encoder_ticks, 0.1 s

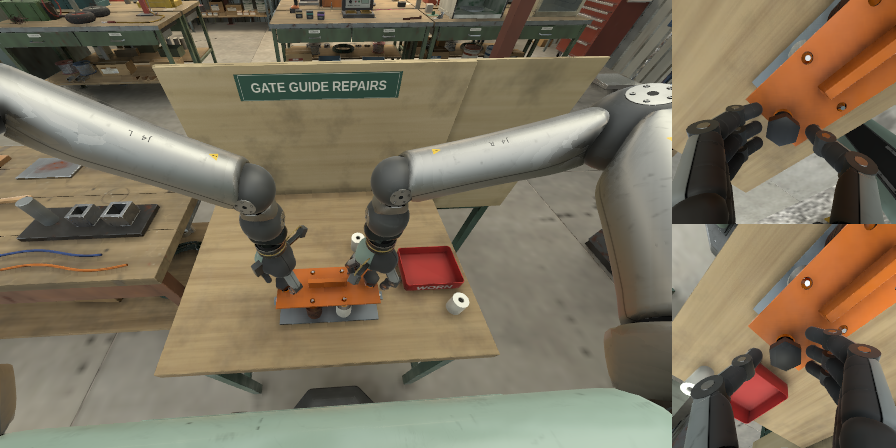R joints 101 29 -111 122 -71 0 131, 413 -111 968, 0 0 -100, 63 78 0, 50, tips 0 -35 145, 23 33 147, 0 33 147, -23 33 147. L joints 115 21 -129 122 -54 5 -131, 418 110 967, 0 1 -100, -72 -70 -1, 50, tips 0 34 145, 23 -33 146, 0 -33 147, -23 -33 147. Torso joints 802. Base. Camera 132 -5 1524, 64 -4 -77, -6 -100 0
3202,2378,783,3440,1236,2049,3534,50,0,-35,145,23,33,147,0,33,147,-23,33,147,3358,2286,584,3441,1431,2109,563,50,0,34,145,23,-33,146,0,-33,147,-23,-33,147,802,0,0,2048

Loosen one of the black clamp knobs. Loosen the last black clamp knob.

3202,2378,783,3440,1236,2049,3533,48,0,-33,145,23,31,147,0,31,147,-23,31,147,3359,2285,583,3441,1433,2110,544,48,0,33,145,23,-31,146,0,-31,147,-23,-31,147,802,0,0,2048
